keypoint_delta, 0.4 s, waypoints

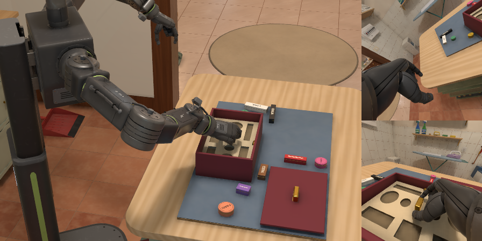R 143 1098 1598, 22 81 53, 97 -12 -23, 21, tips 12 16 104, 13 62 105, 5 36 55, -8 34 49, -18 34 45. L -68 969 2039, 0 100 0, -99 0 -12, 32, tips 13 -8 104, 12 -70 106, 5 -37 62, -9 -34 55, -18 -33 50. Base. Camera 1180, -1 54 84, 100 2 0

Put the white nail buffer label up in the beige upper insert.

R506452508490503498500501500t500501500i500500500m500500506r500500505l500499503 L500500500504500501495500499t500501500i500500500m500500500r500500499l500500500 B500500500
